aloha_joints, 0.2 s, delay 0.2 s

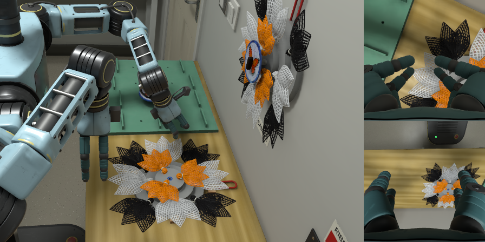R joints 3 99 38 142 -50 106 151, 249 -263 301, 0 0 -100, 0 100 0, 112, tips 19 -66 131, 19 66 131, -19 66 131, -19 -66 131. L joints 88 23 -99 103 -118 87 16, 498 57 99, 40 15 -91, 37 -93 1, 28, tips 19 22 109, 19 -22 109, -19 -27 131, -19 27 131. Torso joints 684. Base. Camera 262 -923 926, 20 76 -62, 98 -16 11
[1.543, 0.400, -1.724, 1.804, -2.066, 1.513, 0.273, 0.25, 0.019, 0.022, 0.109, 0.019, -0.022, 0.109, -0.019, -0.027, 0.131, -0.019, 0.027, 0.131, 0.055, 1.731, 0.669, 2.486, -0.875, 1.845, 2.638, 1.00, 0.019, -0.066, 0.131, 0.019, 0.066, 0.131, -0.019, 0.066, 0.131, -0.019, -0.066, 0.131, 0.684, 0.000, 0.000, 0.000]

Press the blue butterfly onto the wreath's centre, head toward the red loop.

[1.532, 0.818, -1.695, 1.965, -1.975, 1.561, 0.390, 0.25, 0.019, 0.022, 0.109, 0.019, -0.021, 0.109, -0.019, -0.027, 0.131, -0.019, 0.026, 0.131, 0.055, 1.732, 0.669, 2.487, -0.876, 1.845, 2.639, 1.00, 0.019, -0.066, 0.131, 0.019, 0.066, 0.131, -0.019, 0.066, 0.131, -0.019, -0.066, 0.131, 0.684, 0.000, 0.000, 0.000]
